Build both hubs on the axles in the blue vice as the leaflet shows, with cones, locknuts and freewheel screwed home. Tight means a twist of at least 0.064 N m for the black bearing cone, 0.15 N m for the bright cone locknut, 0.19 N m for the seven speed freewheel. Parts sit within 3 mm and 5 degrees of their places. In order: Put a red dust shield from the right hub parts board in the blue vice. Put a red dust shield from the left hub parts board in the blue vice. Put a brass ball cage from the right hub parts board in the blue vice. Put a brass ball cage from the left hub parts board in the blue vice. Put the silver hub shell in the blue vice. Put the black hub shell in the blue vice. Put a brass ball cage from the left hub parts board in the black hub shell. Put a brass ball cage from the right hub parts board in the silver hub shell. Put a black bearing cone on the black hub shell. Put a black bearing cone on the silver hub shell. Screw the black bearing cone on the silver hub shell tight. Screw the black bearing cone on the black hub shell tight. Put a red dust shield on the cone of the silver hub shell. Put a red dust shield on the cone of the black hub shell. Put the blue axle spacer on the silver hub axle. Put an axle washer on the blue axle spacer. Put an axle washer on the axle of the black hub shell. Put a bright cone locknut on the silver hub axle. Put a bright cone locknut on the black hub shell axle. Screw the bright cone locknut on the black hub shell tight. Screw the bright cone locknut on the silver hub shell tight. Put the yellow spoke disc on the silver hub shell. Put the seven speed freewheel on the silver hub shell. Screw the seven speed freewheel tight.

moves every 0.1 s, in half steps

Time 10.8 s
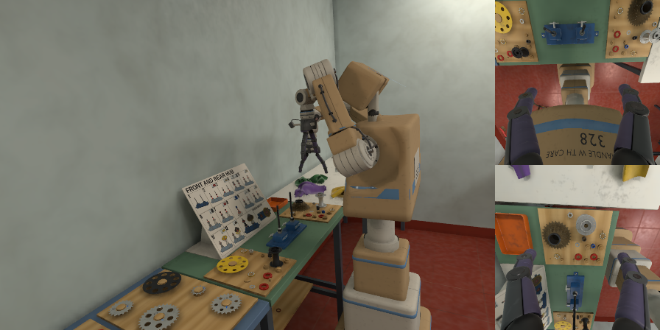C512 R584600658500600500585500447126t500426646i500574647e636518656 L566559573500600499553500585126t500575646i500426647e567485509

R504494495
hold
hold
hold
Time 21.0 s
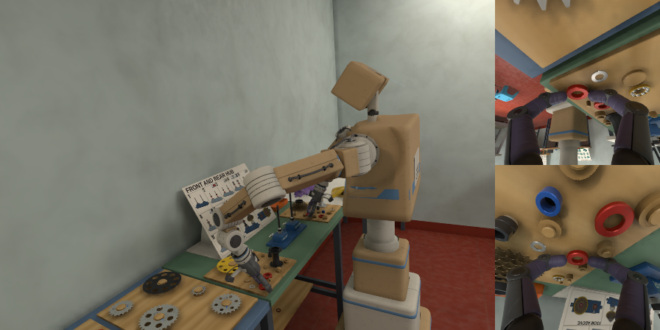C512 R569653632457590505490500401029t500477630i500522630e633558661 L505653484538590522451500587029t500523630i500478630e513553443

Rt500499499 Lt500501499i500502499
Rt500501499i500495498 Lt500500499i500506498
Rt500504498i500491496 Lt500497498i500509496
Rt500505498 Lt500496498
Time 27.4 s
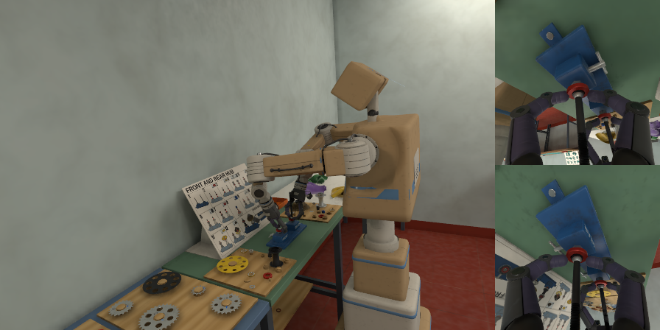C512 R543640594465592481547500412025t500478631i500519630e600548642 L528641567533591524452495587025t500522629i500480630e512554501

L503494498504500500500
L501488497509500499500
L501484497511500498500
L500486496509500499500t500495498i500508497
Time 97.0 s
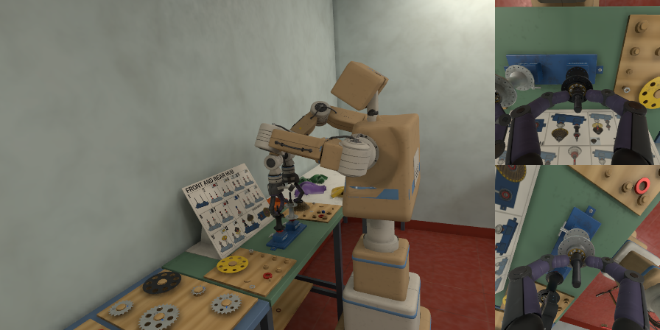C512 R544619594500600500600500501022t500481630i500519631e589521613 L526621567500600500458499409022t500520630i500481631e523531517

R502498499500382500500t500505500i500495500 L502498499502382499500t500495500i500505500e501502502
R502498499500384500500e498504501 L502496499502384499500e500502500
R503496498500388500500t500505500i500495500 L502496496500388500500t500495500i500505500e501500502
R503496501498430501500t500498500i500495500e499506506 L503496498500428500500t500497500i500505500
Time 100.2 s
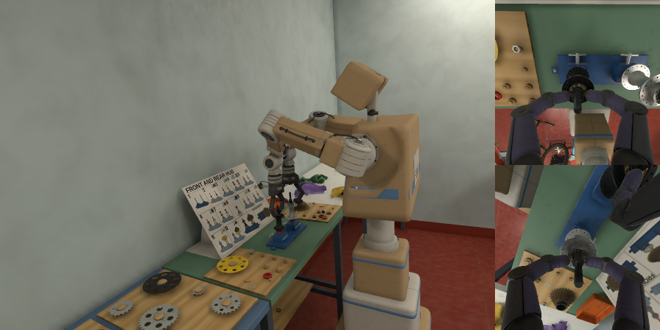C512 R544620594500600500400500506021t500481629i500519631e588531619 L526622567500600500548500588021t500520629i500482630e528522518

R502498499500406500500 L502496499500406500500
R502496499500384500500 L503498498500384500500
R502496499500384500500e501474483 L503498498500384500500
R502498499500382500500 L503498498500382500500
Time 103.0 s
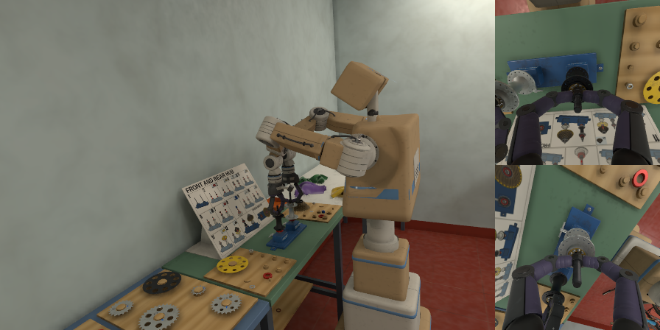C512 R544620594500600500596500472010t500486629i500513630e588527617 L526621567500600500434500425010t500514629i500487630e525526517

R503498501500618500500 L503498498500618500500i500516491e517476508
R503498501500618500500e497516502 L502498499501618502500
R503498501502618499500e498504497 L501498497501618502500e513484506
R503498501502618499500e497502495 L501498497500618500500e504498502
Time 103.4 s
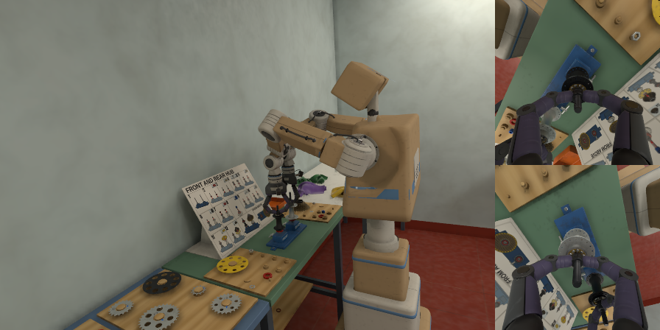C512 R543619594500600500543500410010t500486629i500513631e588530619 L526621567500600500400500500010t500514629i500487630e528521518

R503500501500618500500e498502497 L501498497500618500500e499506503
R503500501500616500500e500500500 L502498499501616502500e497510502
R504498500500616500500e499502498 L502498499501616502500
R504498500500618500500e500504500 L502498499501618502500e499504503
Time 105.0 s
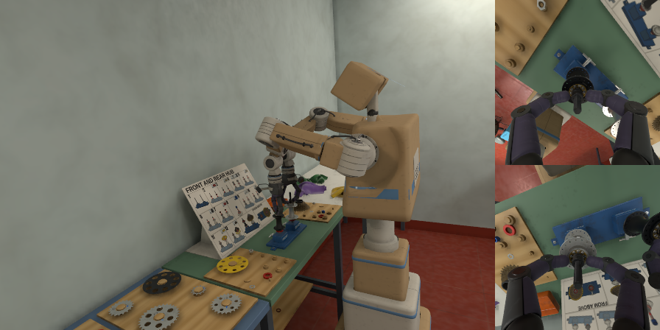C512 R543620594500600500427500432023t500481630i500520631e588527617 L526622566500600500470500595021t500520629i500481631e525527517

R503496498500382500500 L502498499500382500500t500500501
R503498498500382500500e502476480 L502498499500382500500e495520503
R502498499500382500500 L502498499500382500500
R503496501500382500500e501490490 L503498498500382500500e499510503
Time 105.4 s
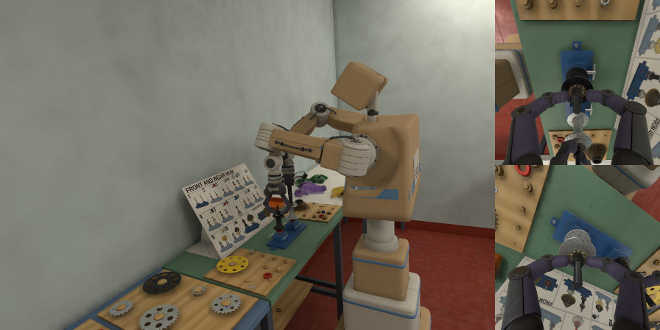C512 R544620594501600500501500400022t500481630i500519631e588522614 L526622567500600500409500542022t500520630i500481631e523531516

R502496499500380500500 L503498498500380500500e499508503
R502498499500380500500e497502499 L503496498500380500500e504506502
R503498498500382500500e498508504 L502496499500382500500e502502503
R504498500500384500500 L502498499500384500500e502502503
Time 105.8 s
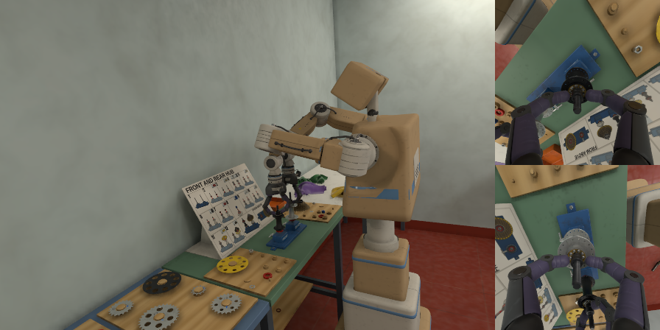C512 R544620594500600500576500435022t500481630i500519631e588522614 L526622567500600500409500460022t500520630i500481631e523532516

R503496501500382500500e500500496 L502498499500382500500e503500505
R502498499500382500500e498506501 L503498498500382500500e504500502
R502498499500382500500e498508504 L503498498500382500500e504502502
R502496499500384500500e499502498 L502496499502384499500e501502502
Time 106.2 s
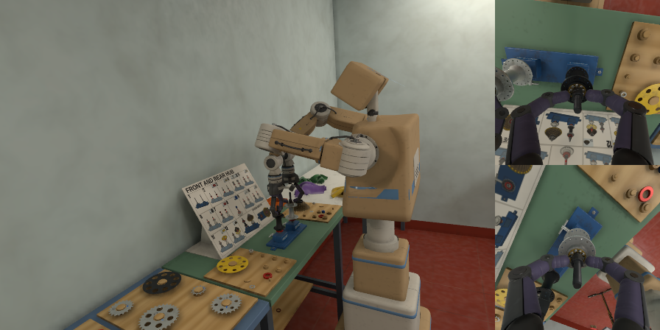C512 R544620594500600500599500513022t500481630i500519631e589521614 L526622567500600500469499405022t500520630i500481631e523531517

R503498501500382500500t500504501i500495500e499502498 L502498499502380499500t500495500i500505500e501502502
R503498498500384500500e498504501 L502498499500384500500e501504502
R503498498500390500500t500504500i500495499 L503496498500390500500t500495500i500505500e502502503
R502498499501430502500t500504500i500495500e499504503 L503496498500430500500t500501500i500505500
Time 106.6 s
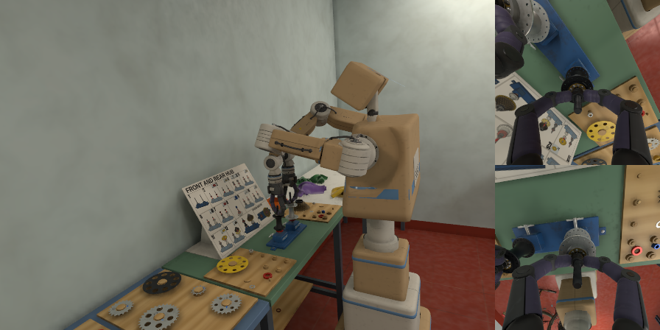C512 R544620594500600500562499579013t500485630i500514631e589521613 L526622567500600500545500411013t500515631i500486631e523532517

Rt500498500i500495500 Lt500501499i500501499
R503496501498494501500t500501498i500494497 L502498499t500497497i500507496
Rt500506496i500489493 L501500497500500500500t500493495i500512492
R502498499500500500500t500510494i500486490 Lt500491495i500515491
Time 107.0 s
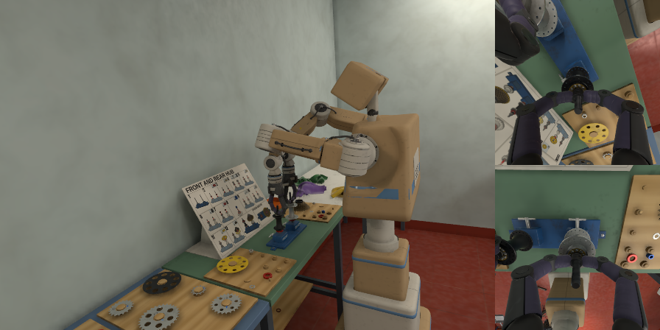C512 R544620594500600500557500582011t500485630i500512630e589521615 L526622567500600500550499413011t500515629i500487630e523532517

hold
Rt500510494i500485491 L502496496t500491496i500515492
R501496497t500510495
Li500516491
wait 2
R501496497500546500500 L502498499500546500500
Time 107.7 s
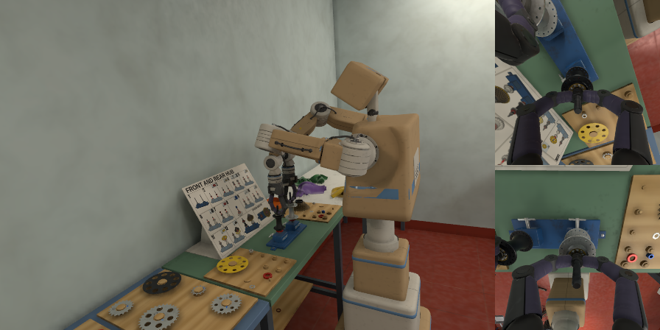C512 R544620594500600500557500582010t500486630i500513630e589522614 L526622567500600500550500413011t500514629i500487631e523532517

R501498497500594500500 L502498499500592500500
R501498497500618500500 L502498499500618500500e513476506
R501498497500618500500 L501498497500618500500
R501498497500620500500 L501498497500620500500
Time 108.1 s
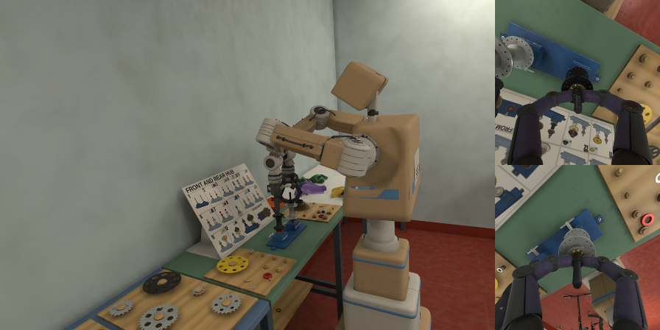C512 R544620594500600500597500523010t500486630i500513631e588526617 L526622567500600500478500402010t500514629i500487631e525527517

R501498497500616500500 L501498497500616500500
R501498497500618500500e497522507 L502498499500616500500e517476508
R502498499500618500500e498514504 L502498499500616500500
R502498499500616500500e497506499 L501498497500616500500e510488505
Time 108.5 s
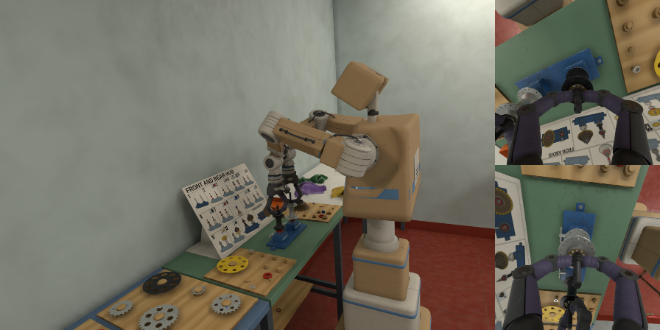C512 R544620594500600500582500443010t500486630i500513631e587530618 L526622567500600500413500450010t500514629i500487631e528522518

R502498499500616500500e499502498 L502498499500616500500e500502500
R502498499500620500500e499500498 L502498499501618502500e497506499
R502498499500618500500i500483490e499502498 L502498499501618502500
R502498499500618500500e499502498 L502498499500618500500e501502502
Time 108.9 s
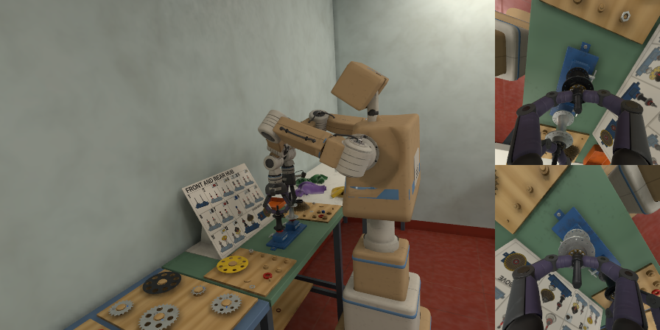C512 R543620594501600500513500401010t500486630i500513631e587530618 L526622566500600500405500530010t500514629i500487631e529521518

R502498499500618500500e499502498 L502498499500618500500e497508502
R502498499500616500500e500504500 L502498499500616500500e497508502
R502498499500616500500e500502500 L502498499501616502500e500504504
R503498501500620500500e499500498 L502498499501618502500e501502502
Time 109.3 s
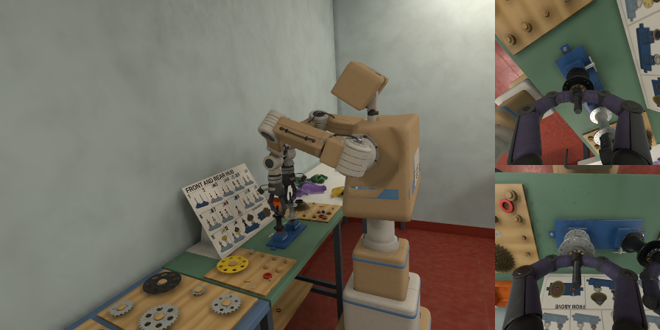C512 R543620594500600500435500424010t500486630i500513631e587530618 L526622566500600500459500591010t500514629i500487631e528522518

R503498501500618500500t500507496i500487492e500502500 L502498499500618500500t500494497i500512493e502502503
R503498501500618500500t500502499i500495498e500502500 L502498499500618500500t500498499i500505498e502502503
R503498498500608500500t500499500i500501500 L503498501500610500500t500501500i500499500e499506503
R503498498500574500500t500497500i500503500 L503498501500574500500t500503500i500497500
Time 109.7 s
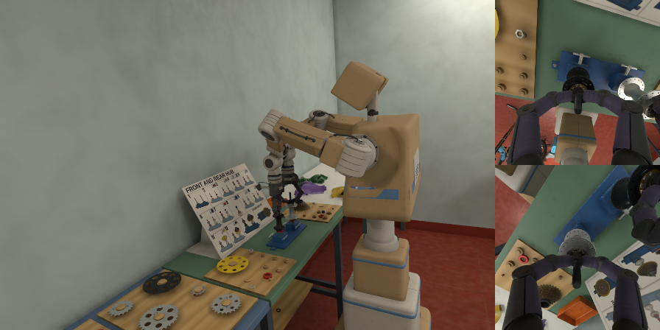C512 R543620594500600500400500495012t500485630i500513631e587531619 L526622566500600500538500592012t500515630i500487631e528522518

R503498498500524500500t500495500i500505500 L502498499500522500500t500505500i500495500
R503498501501458502500t500495500i500506500 L502498499501458502500
R503496498501410502500t500498500i500504500 L503498498501410502500t500502500i500497500
R503496498500388500500 L503498498500388500500
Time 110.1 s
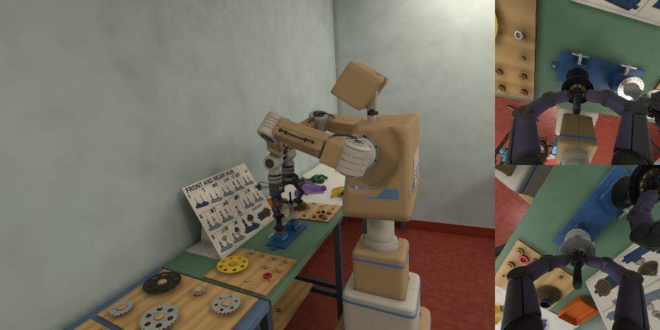C512 R543620594500600500403500477022t500480630i500519631e588530619 L526622567500600500521500598021t500520629i500482631e527524518

R503498498500384500500 L501498497500384500500
R502498499500382500500 L503498498500384500500
R502496499500382500500e500476481 L503498498500382500500
R503496501500384500500 L502498499500384500500e493522500
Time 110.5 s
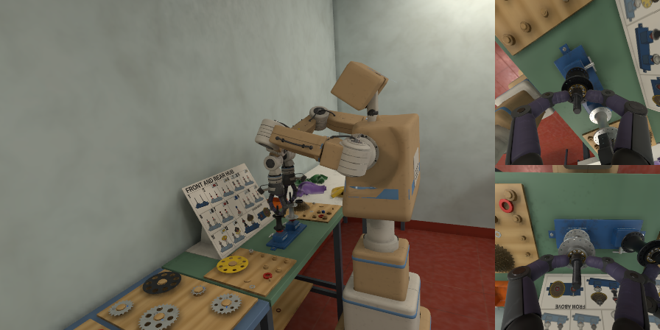C512 R543620594500600500452500412022t500480630i500519631e588525616 L526622567500600500441500581022t500520629i500481631e524529517

R503496501500384500500 L502498499500384500500
R503498501500382500500 L503498498500382500500e497518502
R503498498500382500500e499494491 L503498498500382500500e499508503
R503496498500382500500e499504498 L503498498500382500500e502504503
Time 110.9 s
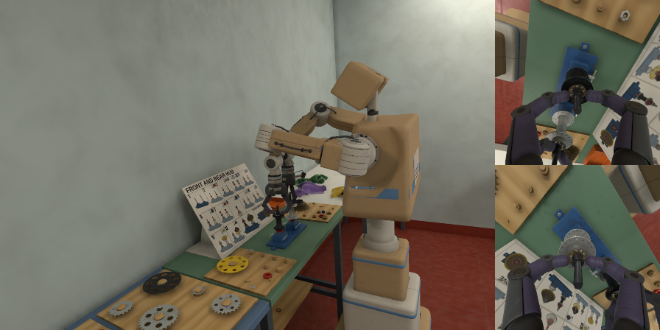C512 R543620594500600500533500406022t500480630i500519631e588521613 L526622567500600500401500510022t500520629i500481631e523532516

R503498498500384500500 L502496499500384500500e502502503
R503498501500382500500e499502498 L502496499500382500500e502502503
R502496499500382500500e498506504 L502496499500382500500e504502502
R502498499500384500500e498510504 L503500498502384499500e504498502
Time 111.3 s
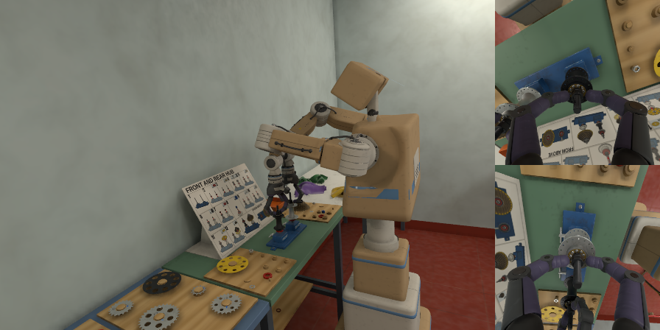C512 R543620594501600500592499461022t500480630i500519631e588522614 L526622567499600500425499434022t500520629i500481631e523532517

R502498499501382502500e499502498 L503498498502382499500
R504498500501382502500e499502498 L501498497500382500500e501502502
R503496501500384500500t500506500i500495499e498504501 L502496499500384500500t500494501i500505500e502504503
R502496499500382500500e498506501 L502496499500382500500e502502503
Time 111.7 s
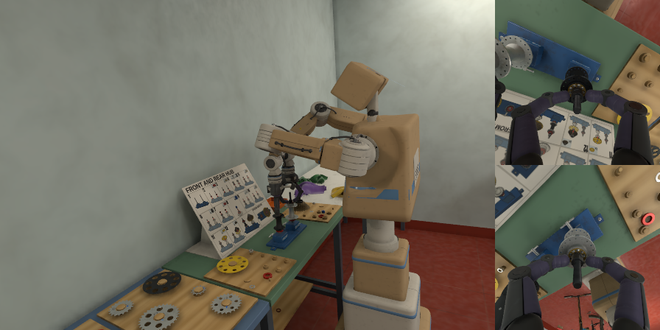C512 R543620594500600500591500542020t500482630i500518631e589522614 L526622567500600500499500400019t500518630i500482631e523532517

R502498499500390500500t500505500i500495500 L502498499500388500500t500495500i500505499
R503498498500428500500t500501500i500495500 L502498499500426500500t500502500i500506500
R503498501500472500500t500499499i500498499 Lt500501499i500501499
R503498501t500503497i500492495 Lt500497497i500506496
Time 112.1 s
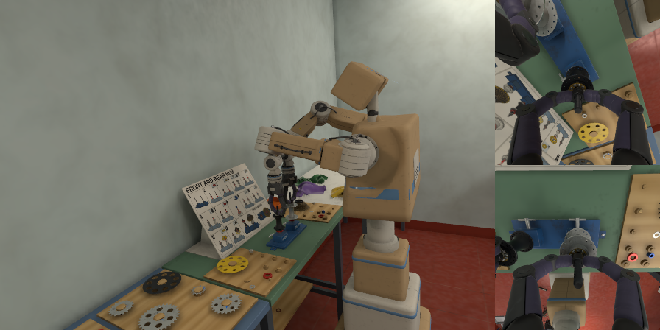C512 R543620594500600500557500582013t500485630i500514631e589521613 L526622567500600499550499413013t500516630i500486631e523533517

Rt500508495i500487492 L503498498t500492495i500511493
R502496499500508500500t500509495i500486492 L503498498502508499500t500490494i500515491
R502496499500546500500t500510495i500486492 L503496498502544499500t500491495i500514492
R503496498500588500500i500485492 L503496498500586500500i500515492e510478505
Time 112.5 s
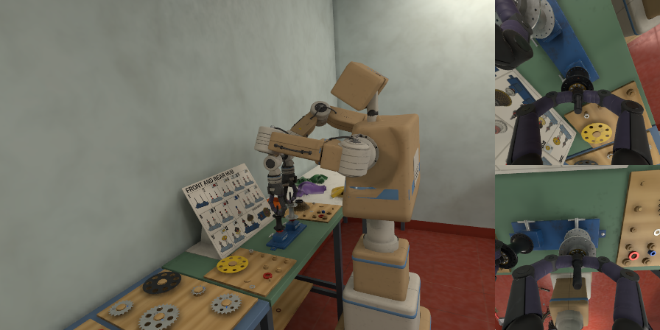C512 R543620594500600500561500580011t500486629i500513630e589521613 L526622567501600500546500411011t500515629i500487630e522533516

R503498498501610502500 L503496498498610501500
R503498498501616502500 L503498498500616500500
R503498498500614500500 L503498498500614500500
R502498499500616500500 L503498498501616502500
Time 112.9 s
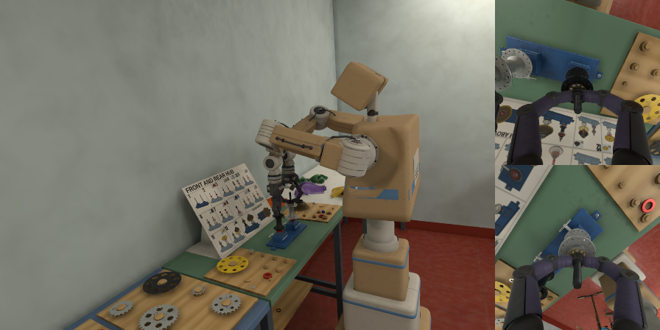C512 R543620594500600501600500505010t500486629i500513630e588526617 L526622567500600500462500407010t500514629i500487630e525528517

R502498499500616500500 L503498498501616502500e516472507
R502498499500616500500 L502498496500616500500
R502498499500614500500e497516502 L501498497498616501500
R502498499500612500500e499504498 L501498497500612500500e509492506
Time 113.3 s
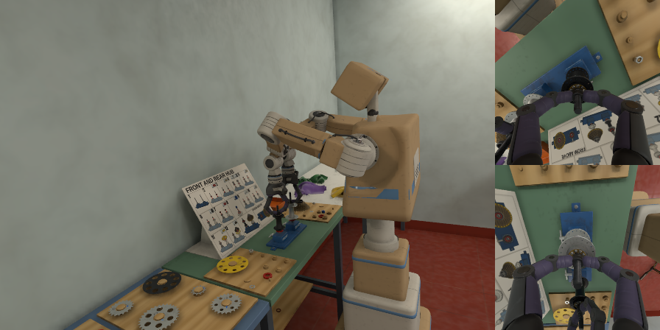C512 R543620594500600500579500438010t500487629i500513630e587531618 L526622567500600500411500455010t500514629i500487630e528523518

R502498499500604500500e499502498 L501498497500604500500
R502498499500594500500e499500498 L501498497500594500500e500502500
R502498499500586500500 L502498499501586502500
R502498499500586500500e498500497 L501498497501584502500e497506499
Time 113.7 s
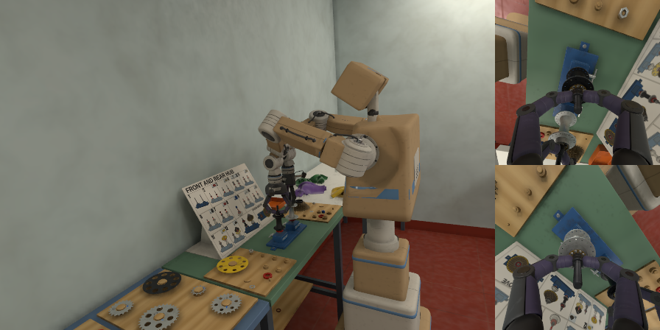C512 R544620594501600500511500401010t500487629i500513630e587531618 L526622567500600500405500532010t500514629i500487630e529521518

R502498499500586500500 L502498499501586502500
R502498499500586500500e500496496 L502498499500588500500e498506501
R502498499500586500500 L502498499500586500500e497510502
R502498499500588500500e499502498 L502498499500586500500
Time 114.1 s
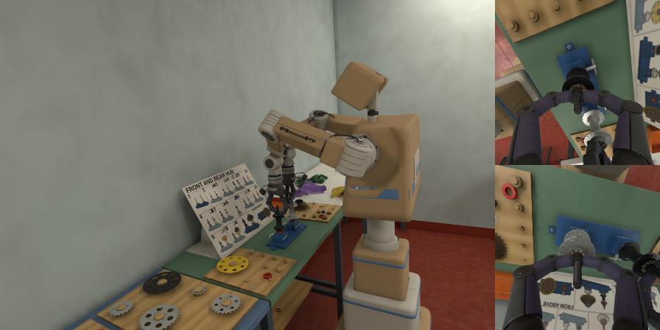C512 R544620594501600500459500409010t500487629i500513630e587531618 L526622566500600500435500576010t500514629i500487630e528522518

R502498499500588500500e499502498 L502498499501586502500t500491496i500516491e501502502
R502498499500584500500 L502496499501586502500e498504501
R502498499500584500500e499500498 L502498499500586500500
R502498499500588500500t500507496i500488493 L502498499500588500500t500494497i500512493e499504503
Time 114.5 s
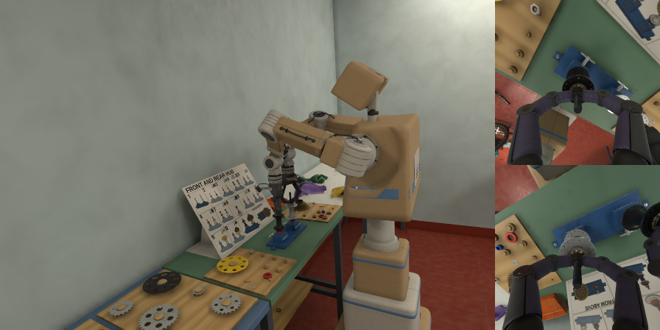C512 R543620594501600500414500449010t500486629i500513630e587531619 L526622566500600500491500600010t500514629i500487631e528521518

R502498499501586502500t500502499i500496498e500496496 L502498499500586500500t500498499i500505498
R502498499500580500500t500499500i500501500 L502500499500580500500t500501500i500499500e498508501
R503498498500552500500t500497500i500503500 L500500500501552502500t500503500i500497500
R503498498500522500500t500496500i500505500 L500500500500522500500t500505500i500496500
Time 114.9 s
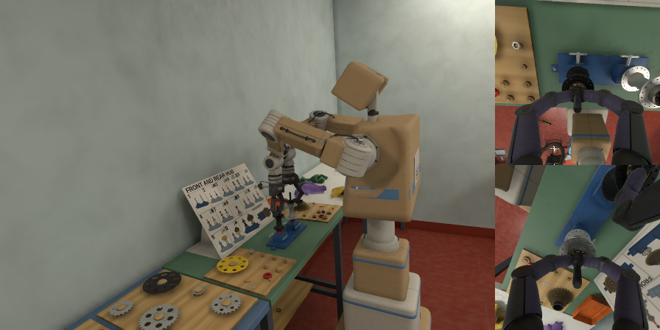C512 R543620594500600500400500507014t500484630i500515630e587531619 L526622566500600500548500588014t500516630i500485631e528522518

L500498500500504500500
Lt500502500i500497500
Rt500499500 L503496498
R502498499500492500500 L502496496500492500500
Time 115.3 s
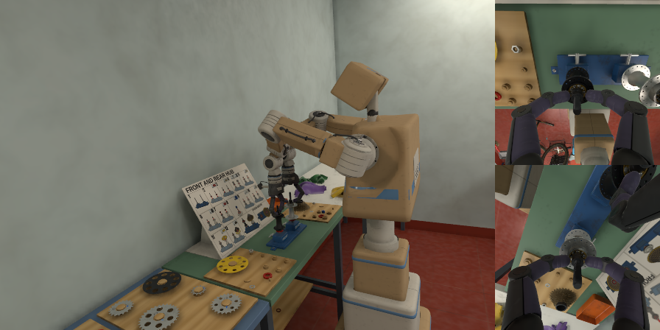C512 R543620594500600500400500508021t500481630i500519630e588531619 L526622567500600500550500587021t500520630i500481631e528522518

R502498499500454500500 L501496497500454500500
R502498499500410500500 L502498499500410500500
R503498498500388500500 L503498498500388500500
R502498499500384500500 L503498498500384500500
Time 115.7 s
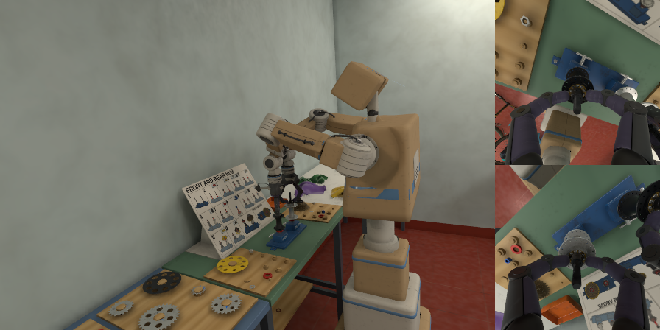C512 R543620594500600500410500457021t500481630i500519630e588529618 L526622567500600500500500600022t500520630i500481631e526525517

R504496500500384500500 L503498498500384500500
R503496501500382500500 L502498499500382500500
R503498498500382500500 L502498499500382500500e498516504
R502498499500382500500t500505500i500495500 L503498498500382500500t500494500i500505499
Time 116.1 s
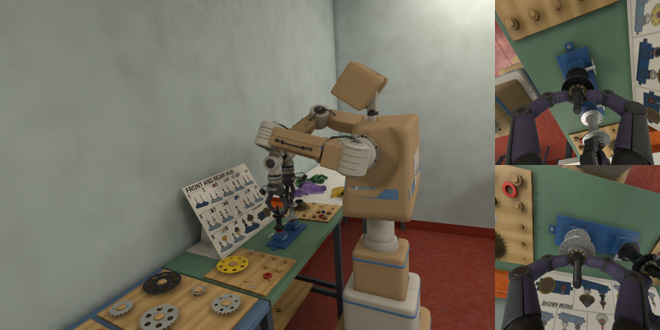C512 R543620594500600500471500404021t500481630i500519630e588524615 L526622567500600500426500567022t500520630i500481631e524530516

R502496499500382500500 L503498498500382500500
R503496501500390500500t500505500i500495500e499492491 L503498498500390500500t500495500i500505500e500512504
R503498498500428500500t500500501i500495500 L502498499500428500500t500502500i500505500
R504498500500472500500t500499499i500497499 L502496499500472500500t500501499i500503499
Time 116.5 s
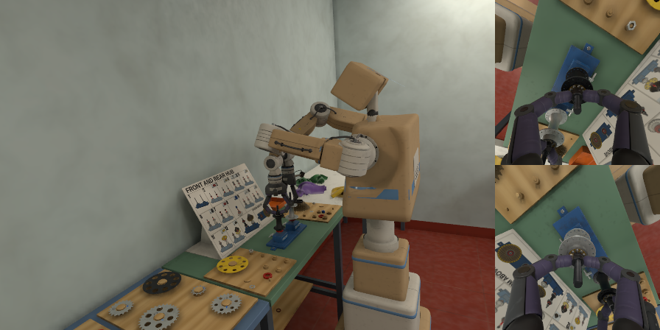C512 R543620594501600500540500409012t500485630i500514631e588522613 L526622567500600500400500502013t500515630i500486631e523531516

Rt500504497i500492495 Lt500496497i500508495
Rt500508495i500487492 L502498499t500491495i500513491
R503498501500508500500t500509494i500486491 L502498499500508500500i500514491
R502498499500540500500t500510495i500485491 L502498499500540500500t500491496i500515492
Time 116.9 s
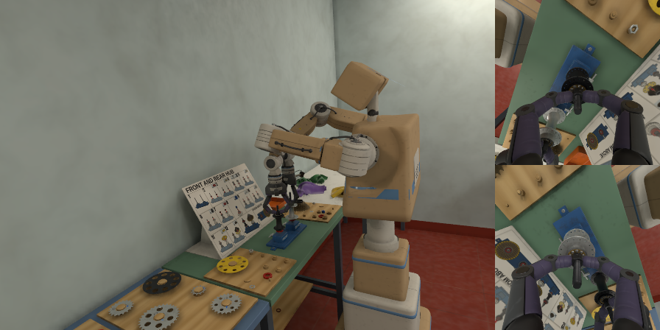C512 R543620594501600500541500409011t500486629i500513630e588522613 L526622566500600500400500501011t500514629i500487630e523531516

R502498499500574500500 L502498499500574500500
R502498499500594500500 L502498499498594501500
R503498501500596500500 L501498497498596501500t500491495
R504500500500572500500 L500500496500572500500
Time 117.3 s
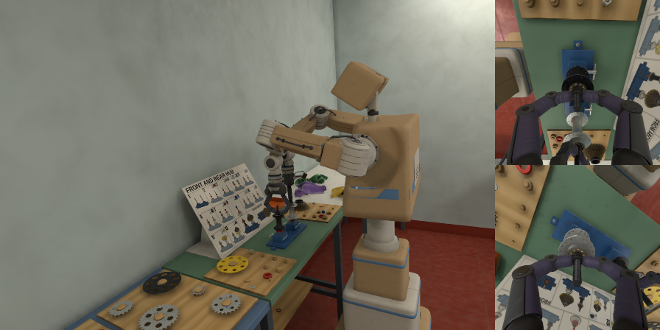C512 R543619594501600500485500401011t500486629i500514630e588526616 L526622567500600500417500556011t500514630i500486630e525528517

R502498499500470500500 L502498499500470500500
hold
hold
hold
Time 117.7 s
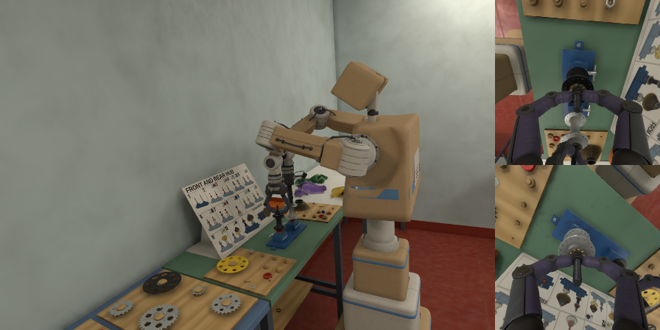C512 R543619594501600500498500400011t500486630i500514630e588525616 L526622567500600500411500545011t500514629i500487630e524529517

hold
R503498498500514500500 L502498499500512500500
R503498498500524500500 L502498499500524500500
R503498498500520500500 L502498499501518502500
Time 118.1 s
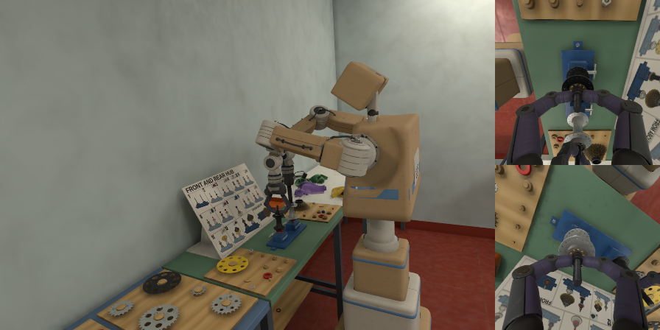C512 R543619594501600500492500400011t500486630i500514630e588526616 L526622567500600499413501550011t500514629i500487630e525529517

L502498499501508502500
hold
hold
R502498499500514500500 L502498499500514500500
